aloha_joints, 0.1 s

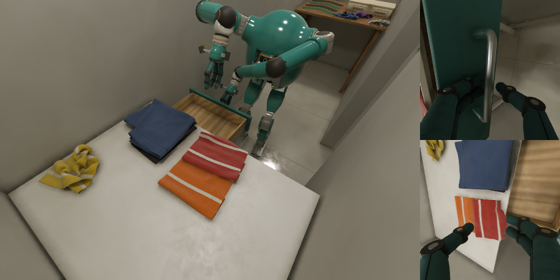R joints 136 46 -83 67 -89 83 46, 690 -82 1049, 44 2 -90, -90 -7 -44, 56, tips 0 -37 145, 12 36 147, -12 35 147. L joints 118 4 -107 101 -139 88 -48, 416 -142 710, 71 -7 -70, -70 6 -71, 18, tips 0 19 146, 12 -16 146, -12 -16 146. Torso joints 368. Base. Camera 1276 247 1490, -57 -31 -76, -51 86 2
[2.063, 0.061, -1.871, 1.767, -2.426, 1.540, -0.830, 0.14, 0.000, 0.019, 0.146, 0.012, -0.016, 0.146, -0.012, -0.016, 0.146, 2.382, 0.811, -1.452, 1.162, -1.559, 1.442, 0.811, 0.44, 0.000, -0.037, 0.145, 0.012, 0.036, 0.147, -0.012, 0.035, 0.147, 0.368, 0.000, 0.000, 0.000]

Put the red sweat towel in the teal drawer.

[2.063, 0.062, -1.871, 1.767, -2.426, 1.540, -0.830, 0.22, 0.000, 0.023, 0.145, 0.012, -0.022, 0.147, -0.012, -0.022, 0.147, 2.382, 0.811, -1.452, 1.162, -1.559, 1.442, 0.811, 0.44, 0.000, -0.037, 0.145, 0.012, 0.036, 0.147, -0.012, 0.036, 0.147, 0.368, 0.000, 0.000, 0.000]
